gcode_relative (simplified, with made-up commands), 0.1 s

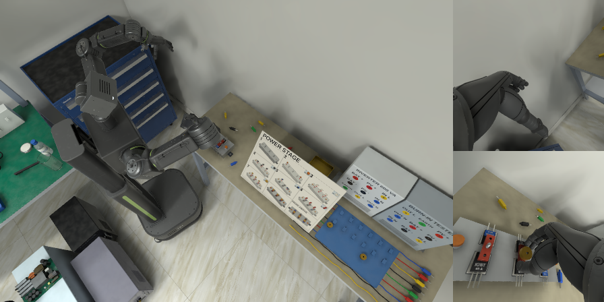R 444 -94 70, -1 -1 -100, 98 -21 -1, 34, tips 13 16 104, 17 63 106, 3 63 105, -11 64 102, -23 65 92. L 448 331 312, 0 0 -100, -100 0 0, 81, tips 13 10 103, 18 -89 104, 3 -90 105, -11 -90 102, -24 -88 86. Base. Camera 174 -779 1211, 21 42 -88, 83 -56 -7

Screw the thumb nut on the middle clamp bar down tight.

T1 G91 G1 X-0.5 Y-0.2 Z-0.2 A0.1 B0.2 C11.0 S34.2
